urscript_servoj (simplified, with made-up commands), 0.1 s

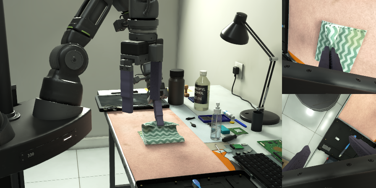R joints -42 28 -8 88 -13 76 39, 462 27 277, 0 0 -100, 0 100 0, 110. L joints 61 11 -10 125 37 49 -56, 288 431 58, 41 -41 -81, -57 58 -58, 4. Torso joints 511. Camera 877 -636 514, -51 81 -27, 84 54 1
right: servoj([-0.7340, 0.4966, -0.1447, 1.5308, -0.2246, 1.3268, 0.6760])
right: rq_move(0)
left: servoj([1.0614, 0.1887, -0.1687, 2.1789, 0.6408, 0.8488, -0.9744])
left: rq_move(246)
set_torso([0.511])

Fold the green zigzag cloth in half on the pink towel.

left: servoj([1.1211, 0.2743, -0.1777, 2.1322, 0.7056, 0.9035, -1.0987])
left: rq_move(252)
